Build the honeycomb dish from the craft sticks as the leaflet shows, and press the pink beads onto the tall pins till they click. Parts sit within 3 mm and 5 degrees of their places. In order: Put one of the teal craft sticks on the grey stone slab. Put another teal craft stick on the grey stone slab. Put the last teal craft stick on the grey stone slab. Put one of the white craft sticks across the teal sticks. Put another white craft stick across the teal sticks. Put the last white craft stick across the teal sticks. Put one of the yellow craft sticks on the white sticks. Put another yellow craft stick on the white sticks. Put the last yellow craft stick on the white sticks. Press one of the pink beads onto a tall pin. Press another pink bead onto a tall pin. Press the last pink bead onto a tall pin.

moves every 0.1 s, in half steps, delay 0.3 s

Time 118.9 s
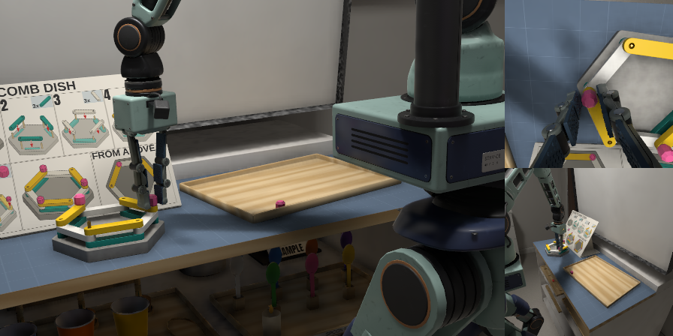C515 R453587528499600500427500431027e506450508

R509462504
R526452509
R551456518500502498500
R575470528
R593486535500504500500
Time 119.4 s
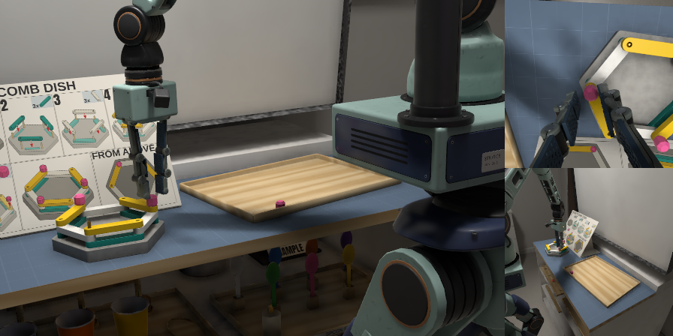C515 R456580529499600500427500431027e510444507

R595494536
R597500536500504498500
R597504538
R595508536500504498500
R595514536
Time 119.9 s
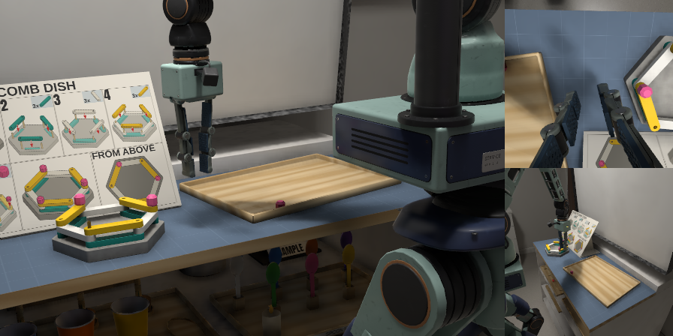C515 R479576538499600500425500434027e524435511

R588522533500502500500
R577530529500502500500
R562536522500502498500
R546538517
R531532512502502498500
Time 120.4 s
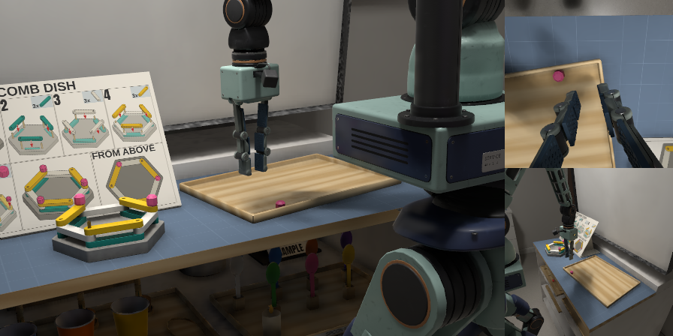C515 R503580547499600500424499435027e533433520

R520526506
R511516504
R505508503500500500500
hold
hold
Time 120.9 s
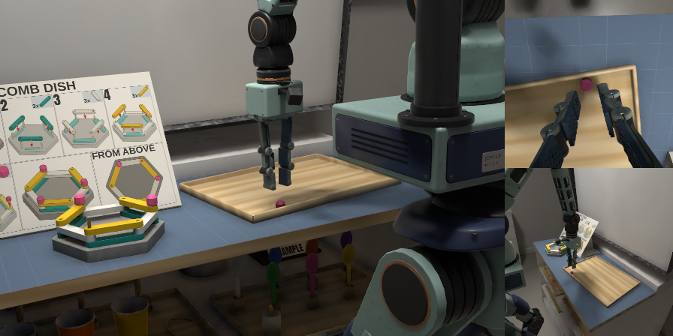C515 R511588550500600500423500436027e533437526

hold
R498508502
R498516502
R498524502
R498526502
R500526502
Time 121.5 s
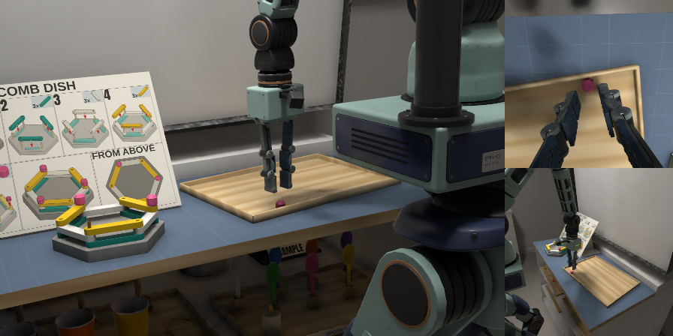C515 R511591551500600500423500436027e532438527

R500522500
R500518500
R500514500
R500510500
R500508500
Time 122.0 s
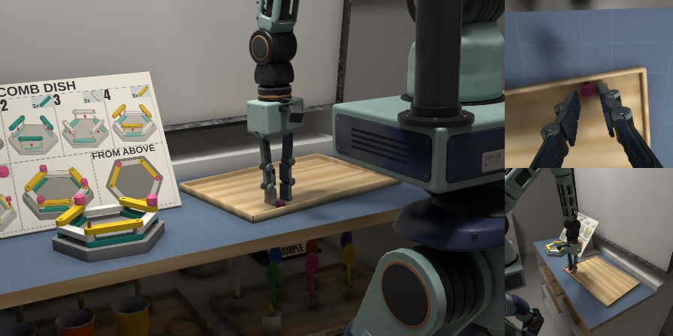C515 R511597551500600500423500436027e529443531

hold
hold
R500500500500500500473
hold
hold
